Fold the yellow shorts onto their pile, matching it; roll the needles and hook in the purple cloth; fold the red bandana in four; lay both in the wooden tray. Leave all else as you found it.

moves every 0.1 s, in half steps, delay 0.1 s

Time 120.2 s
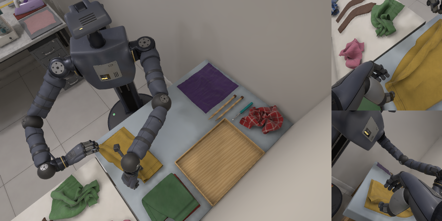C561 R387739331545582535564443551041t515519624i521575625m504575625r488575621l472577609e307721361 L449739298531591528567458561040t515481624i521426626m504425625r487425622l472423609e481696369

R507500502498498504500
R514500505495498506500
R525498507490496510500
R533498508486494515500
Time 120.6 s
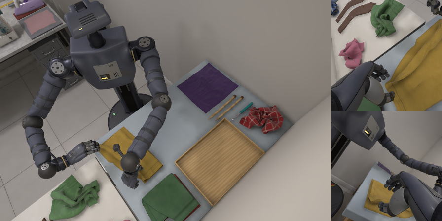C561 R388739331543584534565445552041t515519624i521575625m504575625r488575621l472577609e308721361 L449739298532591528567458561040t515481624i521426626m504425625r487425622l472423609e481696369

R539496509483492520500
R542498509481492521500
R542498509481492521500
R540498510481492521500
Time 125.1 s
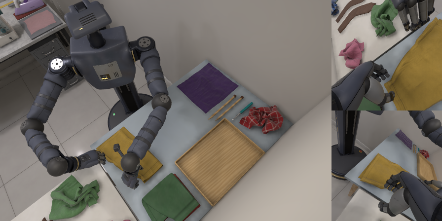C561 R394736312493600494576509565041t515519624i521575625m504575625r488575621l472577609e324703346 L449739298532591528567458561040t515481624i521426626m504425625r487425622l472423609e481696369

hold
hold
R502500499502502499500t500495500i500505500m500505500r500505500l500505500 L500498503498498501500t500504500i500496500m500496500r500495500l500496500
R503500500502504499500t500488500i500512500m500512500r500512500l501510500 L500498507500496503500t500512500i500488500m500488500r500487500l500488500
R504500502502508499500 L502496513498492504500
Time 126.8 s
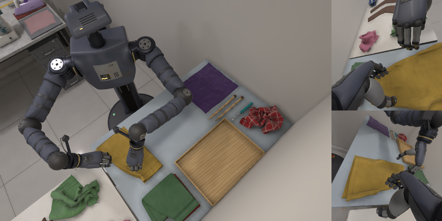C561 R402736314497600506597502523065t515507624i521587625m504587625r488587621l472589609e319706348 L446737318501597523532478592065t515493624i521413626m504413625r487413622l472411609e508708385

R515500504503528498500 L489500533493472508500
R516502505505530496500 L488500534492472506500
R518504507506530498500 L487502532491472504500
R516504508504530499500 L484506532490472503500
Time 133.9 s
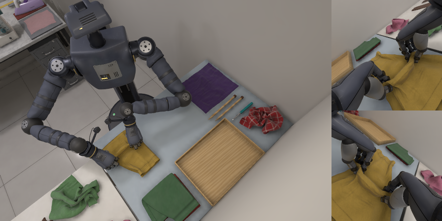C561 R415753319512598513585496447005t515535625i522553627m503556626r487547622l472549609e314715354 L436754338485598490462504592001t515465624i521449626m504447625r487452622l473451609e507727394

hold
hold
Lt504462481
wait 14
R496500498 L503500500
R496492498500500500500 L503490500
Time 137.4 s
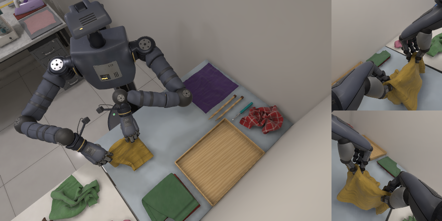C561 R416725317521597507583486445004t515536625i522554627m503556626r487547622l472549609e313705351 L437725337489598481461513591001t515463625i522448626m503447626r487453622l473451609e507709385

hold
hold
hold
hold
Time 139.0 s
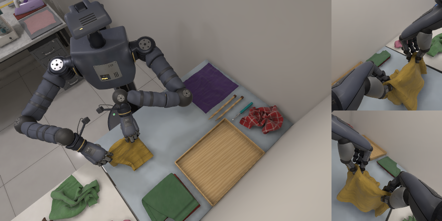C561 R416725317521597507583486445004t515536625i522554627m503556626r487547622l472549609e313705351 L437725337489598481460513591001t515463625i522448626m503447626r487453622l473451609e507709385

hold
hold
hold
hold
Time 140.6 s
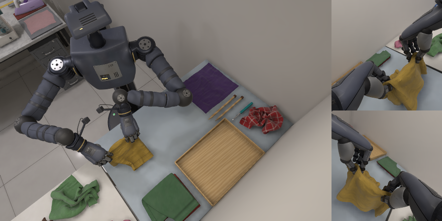C561 R416725317521597507583486445004t515536625i522554627m503556626r487547622l472549609e313705351 L438725337489598481460513591001t515463625i522448626m503447626r487453622l473451609e507709385

R506450491494502492500 L508450491490498497500e515432494
R508442487493502490500 L512442489489498496500e518418497
R513440483490502487500 L517442485485498493500e517420503
R514446482491502484500 L519446481482496493500
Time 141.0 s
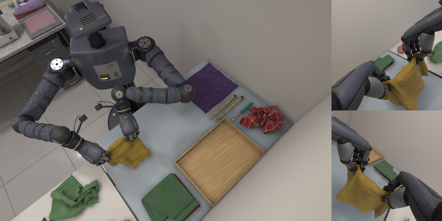C561 R417716315526596504581480445004t515536625i522554627m503556627r487547622l472549609e313702350 L439716335492596475460520589001t515463625i522448626m503447626r487453622l473451609e510696383

R515452479490504483500 L519452479482496493500
R516458478489504481500 L521458477481496491500
R516468481489504486500 L519468481482496493500
R512480486492502489500 L515478487486498495500
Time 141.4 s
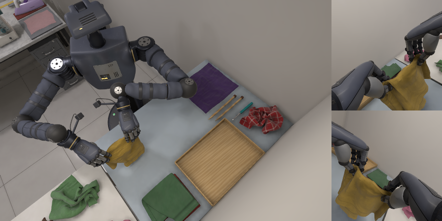C561 R421705311538592496577466445004t515536625i522555627m503557627r487547622l472549609e314701350 L444706330498593462459534585001t515463625i522448626m503447626r487453622l473451609e512688384

R507490492 L507490492
hold
hold
hold
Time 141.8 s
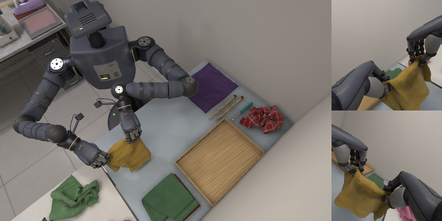C561 R423703309543590492574460446004t515537625i522555627m503557627r487547622l472549609e315701349 L446703328500590457459540582001t515463625i522448626m503447626r487453622l473451609e513687385

hold
hold
B503500508
B508500524
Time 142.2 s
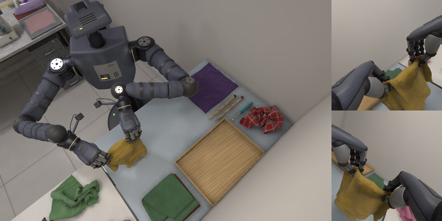C561 R423703309543590492574460446004t515537625i522555627m503557627r487547622l472549609e315701349 L446703328500590457459540582001t515463625i522448626m503447626r487453622l473451609e513687385

L504500499 B514501543
R508502497 B518501558
Rm502487493 B521501563
L504500502 B520501561
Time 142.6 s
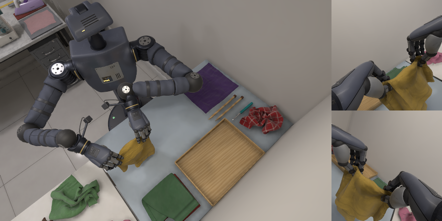C561 R439703307543590497579460454004t515536625i522555627m503557627r487547622l472549609e328701336 L460703328505590457451540577001t515463625i522448626m503447626r487453622l473451609e521687392

B517501552
B511501536
L497496502 B505500516
R493496500 L493496500
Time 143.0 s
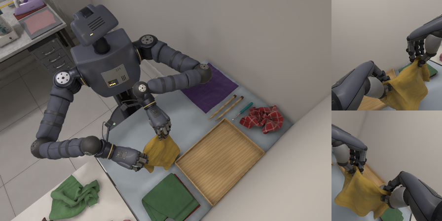C561 R464703307543590504586461467004t516536625i522555627m505556627r487547622l472549609e349701319 L481703331511590458439539569001t515463625i522448626m503447626r487453622l473451609e531687404

hold
hold
hold
hold
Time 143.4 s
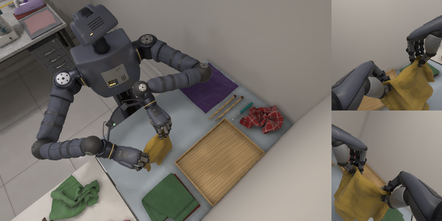C561 R464703307543590504586460467004t516536625i522555627m505556627r487547622l472549609e349701319 L481703332512590458439540569001t515463625i522448626m503447626r487453622l473451609e531687404

L501500502
hold
R498500501
hold
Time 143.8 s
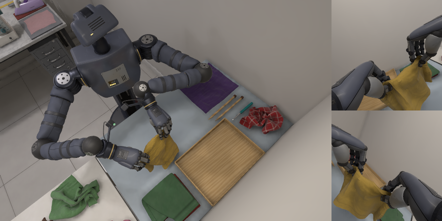C561 R464703307543590504586460467004t516536625i522555627m505556627r487547622l472549609e349701319 L481703331512590458439540569001t515463625i522448626m503447626r487453622l473451609e531687404

hold
R500498500
hold
hold
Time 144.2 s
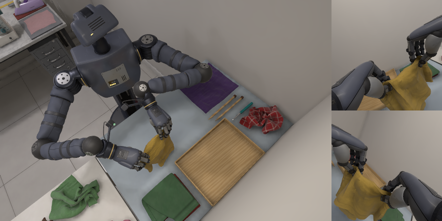C561 R464703307543590504586460467004t516536625i522555627m505556627r487547622l472549609e349701319 L481703331511590458439540569001t515463625i522448626m503447626r487453622l473451609e531687404

hold
hold
hold
hold
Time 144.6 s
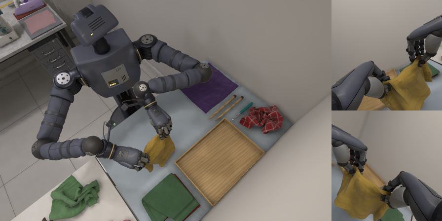C561 R464703307543590504586460467004t516536625i522555627m505556627r487547622l472549609e349701319 L481703331511590458439540569001t515463625i522448626m503447626r487453622l473451609e531687404

hold
hold
hold
hold
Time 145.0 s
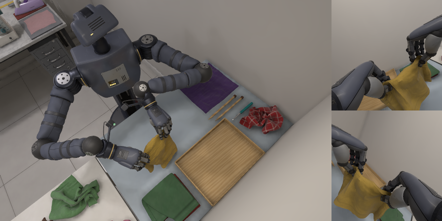C561 R464703307543590504586460467004t516536625i522555627m505556627r487547622l472549609e349701319 L481703331511590458439540569001t515463625i522448626m503447626r487453622l473451609e531687404

hold
hold
hold
hold
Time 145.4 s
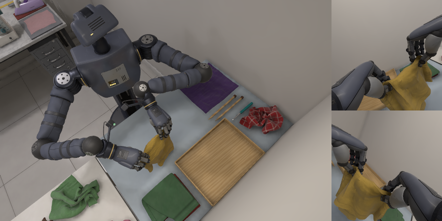C561 R464703307543590504586460467004t516536625i522555627m505556627r487547622l472549609e349701319 L481703331511590458439540569001t515463625i522448626m503447626r487453622l473451609e531687404

hold
hold
hold
hold
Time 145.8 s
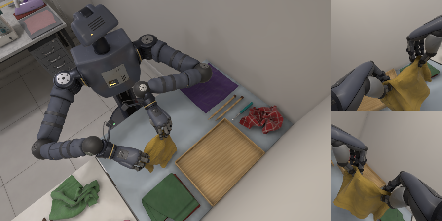C561 R464703307543590504586460467004t516536625i522555627m505556627r487547622l472549609e349701319 L481703331511590458439540569001t515463625i522448626m503447626r487453622l473451609e531687404

hold
hold
R500500497 L500498497
R500498493499502498500 L501498492499502498500
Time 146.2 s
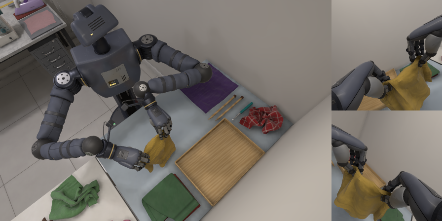C561 R464703307543590504586460467004t516536625i522555627m505556627r487547622l472549609e349701319 L481703331511590458439540569001t515463625i522448626m503447626r487453622l473451609e531687404

R499498486498504497500 L504498482498502497500
R499498478496506495500 L507498472498504497500
R499498468496508495500 L508498464495506496500
R500498463494510495500 L512498456494506495500
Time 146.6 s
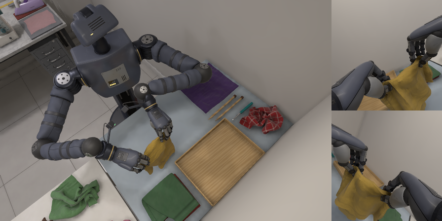C561 R464703304545589501584458465004t516536625i522555627m505556627r487547622l472549609e349702319 L482702328512589457441541569001t515463625i522448626m503447626r487453622l473451609e531687404

R502498456492510493500 L515498449492506493500
R503498450494512492500 L515498447492508493500e499498498
R503498450494512492500 L516498444491508492500
R506498451491512492500i496473487m500486493 L518496444491508492500
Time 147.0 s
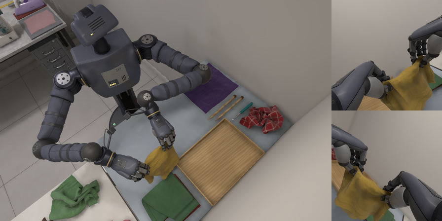C561 R465702294549587494579453460004t516537625i522555627m505557627r487547622l472549609e349703319 L485702317513587452447547570001t515463625i522448626m503447627r487453622l473451609e530688403

R508498450491514492500 L518498444492508493500
R510498450492514493500 L521498445492508493500
R510498450494514492500 L521498445491508492500e496500495
R510498450493512490500 L522500446491508492500
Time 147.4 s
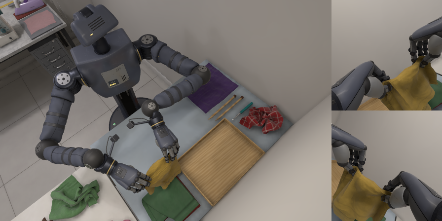C561 R467702283553584484572446456004t516537625i522556627m505557627r487547622l472549609e351705319 L488702304515583447454554571001t515463624i522447626m503447627r487453622l473451609e529689402

R512500449491512492500 L522498446491508492500
R514498448492512493500 L524500445491508492500
R515500447492510493500e525498497 L526500444494506492500
R517500445491506494500 L524500445494502492500
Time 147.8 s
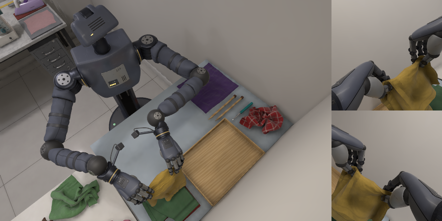C561 R470702272556579476565440453004t515538625i522556627m505557627r487547622l472549609e356707319 L493702292517579441462560570000t515462624i522447626m503447627r487453622l473451609e527690400

R518500444489502496500 L524498445494500492500e479500478
R519500441489502496500e534488495 L524500445494498492500e479498475
R522500442489502496500e539494496 L527500445493498490500e478498474
R524504442490500497500 L528504444493498490500e474504475
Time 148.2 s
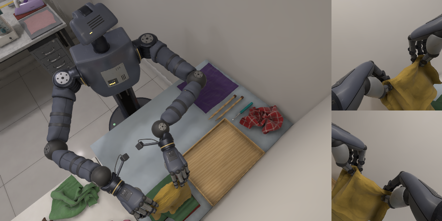C561 R475702260558575469561435455004t515538625i522556627m505557627r487547622l472549609e362704318 L498702280520576438466565568000t515462624i522447626m503447627r487453622l473451609e523689395

R524496442490500497500 L530500446494498492500
R524502448490502497500 L529502451494498492500
R523504453492502496500 L529504459496498491500
R522510459492502496500 L528510464
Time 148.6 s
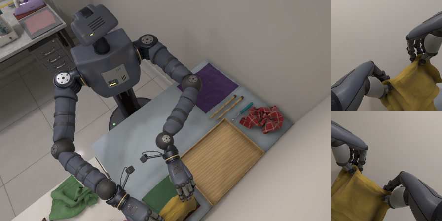C561 R480703248559572464560431459004t515538625i522556627m505557627r487547622l472549609e372702318 L503702268525572435470569565000t515462624i522447626m503447627r487453622l473451609e517690389

R519514469 L526516471498500497500
R515516477496500498500 L523518481498500497500
R511512484497500500500 L517514490
R506508491 L512508496499498498500
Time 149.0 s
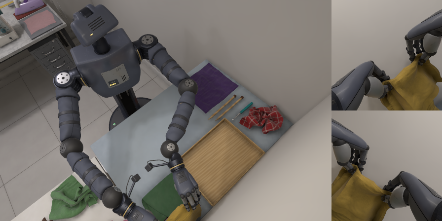C561 R485706242561570462558428462004t515538625i522556627m505557627r487547622l472549609e382702319 L508706261527570434473571565000t515462624i522447626m503447627r487453622l473451609e513692386

L507502500
hold
hold
hold
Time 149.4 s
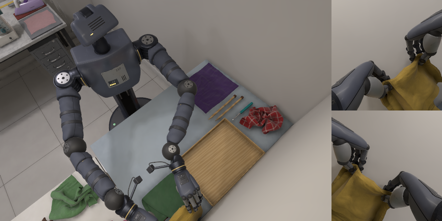C561 R486707241560570461558428462004t515538625i522556627m505557627r487547622l472549609e384702320 L509707260528570434473572564000t515462624i522447626m503447627r487453622l473451609e512693386

hold
hold
hold
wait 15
R500498497 L506500498
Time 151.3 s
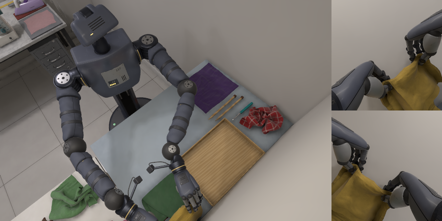C561 R486707241560570461558428462004t515538625i522556627m505557627r487547622l472549609e384702320 L509707260528570434473572564000t515462624i522447626m503447627r487453622l473451609e512693385

R504500495 L508502497
R505502494 L509506496
R506508495 L508510497
R500518503 L501518502
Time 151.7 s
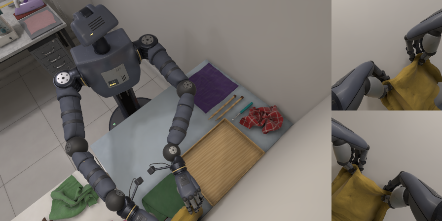C561 R487708240560570461558428462004t515538625i522556627m505557627r487547622l472549609e386702320 L510708259528570434473572564000t515462624i522447626m503447627r487453622l473451609e511694385

R492526509 L494526509e505510504
R486528515 L489528516
R484528519 L487528520
R483526520 L484528522
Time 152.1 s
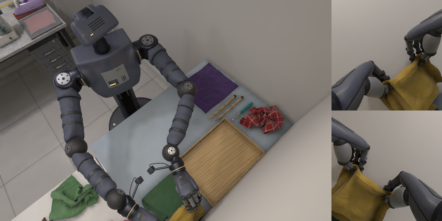C561 R486714242560570461558428462004t515538625i522556627m505557627r487547622l472549609e384706320 L508713261528570434473572564000t515462624i522447626m503447627r487453622l473451609e512696386

R482526523 L484526522
R481524524499498498500e457516499 L484526522499500498500
R481526524498500497500 L482526523
R481526524 L482526523497500500500
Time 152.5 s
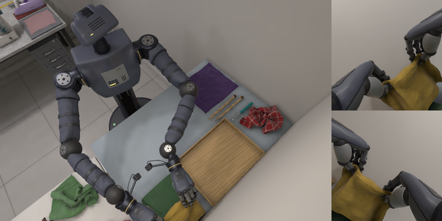C561 R482719246561569461558428463004t515538625i522556627m505557627r487547622l472549609e376710320 L505719265529569434473572564000t515462624i522447626m503447627r487453622l473451609e514700388

R481526524499500498500 L483526525
R479524523 L482524523499500498500
R479524523499500498500 L482524523499500498500e507514510
R479524523 L481524524e507512510
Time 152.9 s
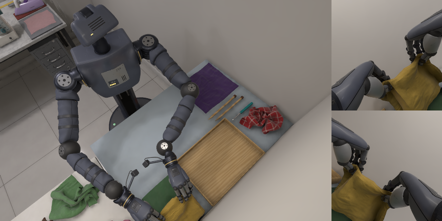C561 R478725251561568460557427463004t515538625i522556627m505557627r487547622l472549609e369718322 L501725270529568432474573563000t515462624i522447626m503447627r487453622l473451609e516705391

R481524524499498498500 L481526524e506516511
R481522524 L482526523499500498500e503516508
R479524523499500498500 L482524523
R479526523 L482524523497500500500
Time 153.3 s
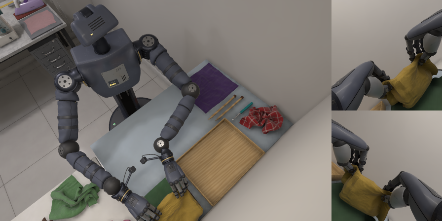C561 R474730256562567460556426464004t515538625i522556627m505557627r487547622l472549609e364725325 L496730275529567432474574562000t515462624i522447626m503447627r487453622l473451609e517708393

R482524523499500498500 L482524523
R482522523 L484524522
R483522520499500498500 L484522522
R485518516 L486518518499498498500
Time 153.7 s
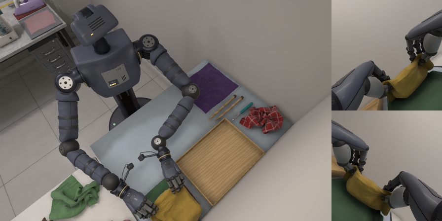C561 R470735261563566459556425464004t515538625i522556627m505557627r487547622l472549609e360732330 L493736280529566431474575561000t515462624i522447626m503447627r487453622l473451609e517713395

R490514513 L491514514
R492510509 L493508510
R495506506 L498506507
L500502503
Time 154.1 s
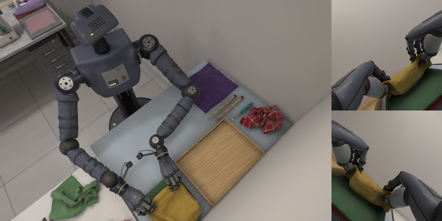C561 R468738263563566459555425464004t515538625i522556627m505557627r487547622l472549609e357736332 L490738282530566431474575560000t515462624i522447626m503447627r487453622l473451609e517715396

hold
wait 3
R495502504 L498504504
R493508508499500498500 L493508508
R488512511 L490512513499500498500
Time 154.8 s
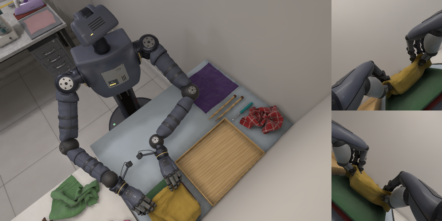C561 R467739263563566459555425464004t515538625i522556627m505557627r487547622l472549609e356736333 L490739283530566431474575560000t515462624i522447626m503447627r487453622l473451609e517716396

R486514515499500498500 L487514517497500500500e501506504
R483516517499500498500 L486518518
R483518517 L486516518499500498500
R483516517499500498500 L484518519
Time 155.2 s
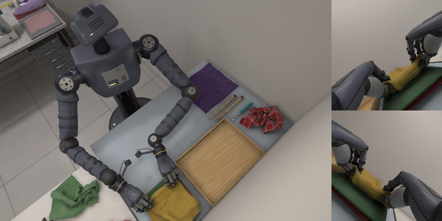C561 R465742266564565459554424465004t515538625i522556627m505557627r487547622l472549609e354739336 L487742286530565430474576559000t515462624i522447626m503447627r487453622l473451609e517718397

R485516516 L485516516
R487512512 L488514514
R490510510 L490510510
hold
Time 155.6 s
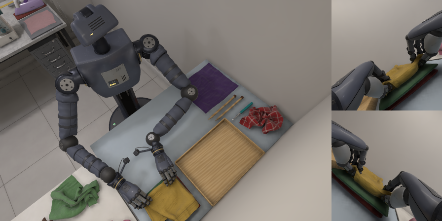C561 R462745270564564458554423465004t515538625i522556627m505557627r487547622l472549609e350742339 L484745289530564430475577559000t515462624i522447626m503447627r487453622l473451609e516720398

L500502503
hold
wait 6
Ri496473489
R498498501t504533484i497477490m500489494r500503500l500503501 L498498501t504469485i497521490m502509494r500498500l499497500
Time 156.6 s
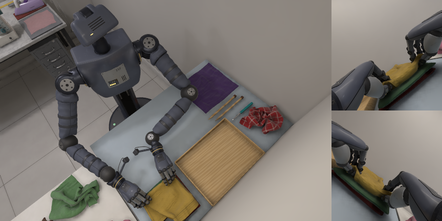C561 R461746270564564458554423465004t515538625i522556627m505557627r487547622l472549609e350743340 L484746289530564430475577559000t515462624i522447626m503447627r487452622l473451609e516721398

R497498502t502513494i498493497m499500497r500510501l498511502 Lt502488494i499502498m501497497r500492500l499492501
R497498502t500491499i499510499m499511499r499520500l499521501 L498496504t500510500i499487500m501485500r500483500l498480501
R497498502t500483500i500515498m500511498r500521500l501522500 L498496504t499518501i499484500m501488499r500482500l500478500
R497496502t500481500i500515498m500513499l502514499 L500496503t500520501i499482499m501485500r501487500l501485499
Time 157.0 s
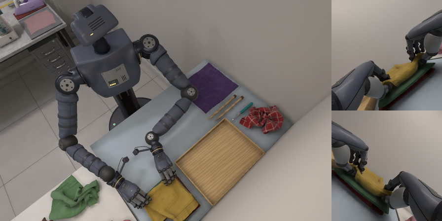C561 R461746271564564458554423465007t515538624i521559627m504561626r487556622l470560611e349743340 L483746290530564430475577559005t515462623i522442627m503441625r487445622l471442610e516721398

R498496504t500488500m500507499r501508499l502506499 L497496502t500512500i499490498m500493499r500491500
Ri500503500m500503500 Lt500504500i500497499m500496500r500494500l501497499
R500500503t500497500 L497498502t500502500
R500498503i500499500l500501500 Lt500501500
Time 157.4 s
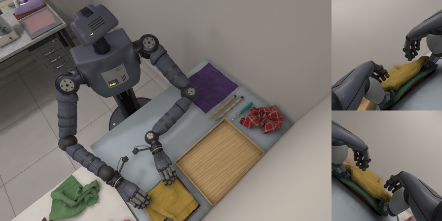C561 R460745271564564458554423465036t515522624i521573625m504573625r488572621l473574609e349743340 L483745290531564430475577559036t515479624i521427625m504428625r487429622l472427609e516721399

Ri500499500m500499500 Li500501500
Rt501498501
Lt500499500
R498500501t501499501
R492500506 L496498508
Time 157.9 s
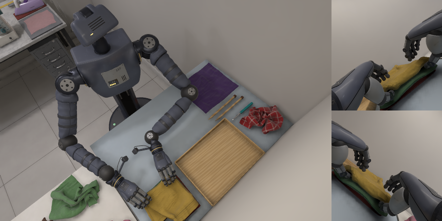C561 R460745271564564458554423465037t515520624i521572625m504572625r488572621l473574609e349743341 L483745291531564430475577559036t515479624i521428625m504428625r487428622l473425609e516721399

R484496512501500502500t500500501 L491496519501500502500
R470492520502500503500t500501500 L486492535504500502500e513496510
R460488527504500505500 L482488546507500502500e517492513
R459482532506502508500t500502499 L483484547508498504500e514492509
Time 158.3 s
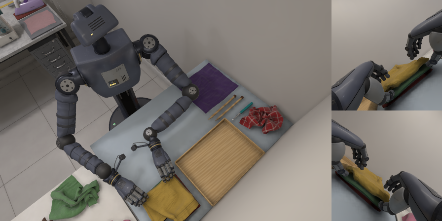C561 R455744274563566459555425464037t516520625i521572625m504572625r488572621l473574609e345744342 L481744296530566431474575561035t515478624i521428625m504428625r487428622l473425609e518721400

R461478534510504513500 L485482543511496504500
R462474533512504516500 L487480540514496505500
R464470532512504516500 L490480537514494505500
R467468532512504516500 L492478536512494506500
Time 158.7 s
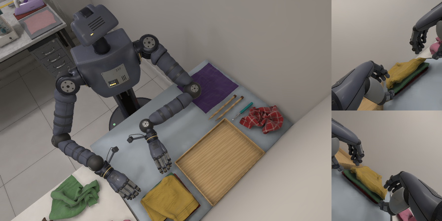C561 R446739282555574462561433458035t516522624i521572625m504572625r488572621l473575609e338744345 L477740305529573437470569566035t515478624i521428625m504428625r487428622l473425609e520719402

R469464533512506516500 L493476535513494508500
R472458533512506516500 L497474530513494508500
R474458529512504516500 L499474526514496505500e505480494
R481468521510504513500 L500478517510496503500e505480494
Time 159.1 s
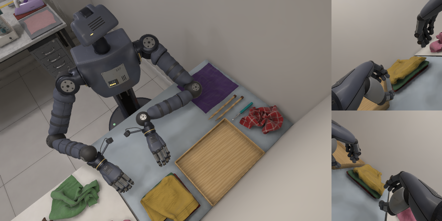C561 R439732289545583467566444450035t516522624i521572625m504572625r488572621l473575609e334739343 L476735313527579446463561570035t515478624i521428625m504428625r487428622l473425609e521718402

R491480514506502508500 L503486510507496502500
R496490508
hold
hold
